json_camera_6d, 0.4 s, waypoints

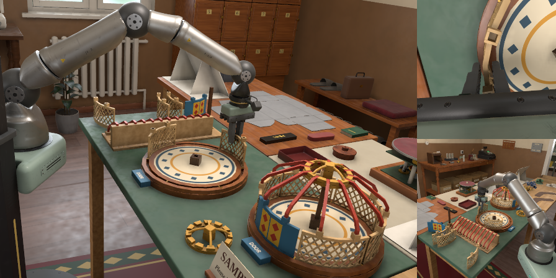R 86 -1 1357, -10 91 39, -80 17 -58, 18. Base. Camera 596, 10 -91 -39
{"arm": {"position": [0.086, -0.001, 1.357], "rotation": [0.596, 0.370, -0.713, -0.797, 0.167, -0.580], "gripper": 0.018}, "base": [0.000, 0.000, 0.000]}

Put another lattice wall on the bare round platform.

{"arm": {"position": [0.065, -0.080, 1.371], "rotation": [0.582, 0.372, -0.723, -0.808, 0.162, -0.566], "gripper": 0.018}, "base": [0.000, 0.000, 0.000]}
